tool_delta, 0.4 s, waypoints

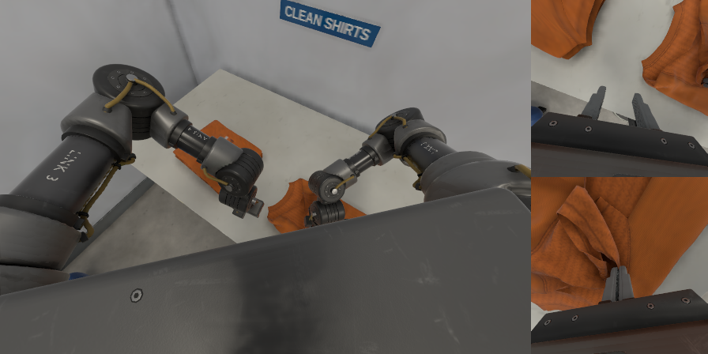R 181 732 167, 1 100 0, 1 0 -100, 2. L -62 623 212, 2 98 18, 91 6 -41, 48. Base. Head -12 62. Camera 765, 0 88 47, 100 0 0

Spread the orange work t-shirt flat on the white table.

R496501486500499500503 B500500500
